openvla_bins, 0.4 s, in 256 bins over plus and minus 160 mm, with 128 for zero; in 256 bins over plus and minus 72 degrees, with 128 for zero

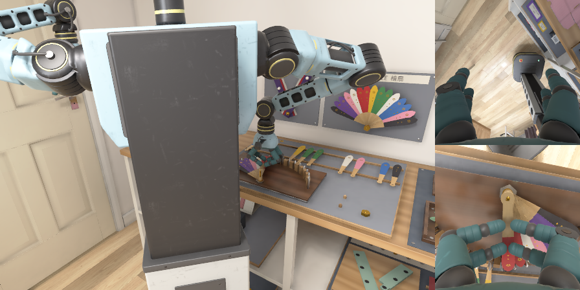R 174 77 1010, 5 92 39, -89 -14 43, 5, tips 19 -10 109, 19 11 109, -19 9 107, -19 -9 107. L -440 -181 874, 5 92 39, 99 -11 13, 112, tips 19 66 131, 19 -66 131, -19 -66 131, -19 66 131. Base. Camera 1322, -5 -92 -40

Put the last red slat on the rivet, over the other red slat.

129 142 134 128 128 128 12 128 125 129 128 133 131 128 129 128 128 127 128 128 128 128 128 128 128 255 128 128 128 128 128 128 128 128 128 128 128 128 128 128 128
